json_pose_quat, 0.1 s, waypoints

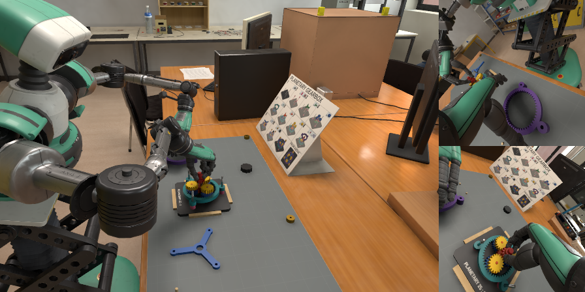R 489 1 830, 4 -1 -100, 91 41 4, 9, tips 16 31 125, 23 58 125, 6 53 122, -10 43 56, -22 42 51. L 428 255 801, -1 0 -100, 41 91 0, 96, tips 15 32 111, 21 -125 111, 4 -126 113, -13 -126 109, -29 -121 89. Base. Camera 401 -784 1377, 16 86 -49, 98 -17 2
{"right": {"position": [0.489, 0.001, 0.830], "rotation": [0.019, 0.544, 0.839, 0.009], "gripper": 0.009, "thumb": [0.016, 0.031, 0.125], "index": [0.023, 0.058, 0.125], "middle": [0.006, 0.053, 0.122], "ring": [-0.010, 0.043, 0.056], "little": [-0.022, 0.042, 0.051]}, "left": {"position": [0.428, 0.255, 0.801], "rotation": [0.003, -0.209, -0.978, 0.000], "gripper": 0.096, "thumb": [0.015, 0.032, 0.111], "index": [0.021, -0.125, 0.111], "middle": [0.004, -0.126, 0.113], "ring": [-0.013, -0.126, 0.109], "little": [-0.029, -0.121, 0.089]}, "base": [0.000, 0.000, 0.000]}

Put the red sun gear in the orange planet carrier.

{"right": {"position": [0.488, 0.000, 0.816], "rotation": [0.014, 0.544, 0.839, 0.002], "gripper": 0.000, "thumb": [0.017, 0.047, 0.121], "index": [0.022, 0.054, 0.124], "middle": [0.006, 0.052, 0.123], "ring": [-0.011, 0.042, 0.056], "little": [-0.022, 0.041, 0.051]}, "left": {"position": [0.429, 0.255, 0.800], "rotation": [0.004, -0.209, -0.978, 0.000], "index": [0.021, -0.124, 0.111], "middle": [0.004, -0.125, 0.112], "little": [-0.030, -0.122, 0.088]}}
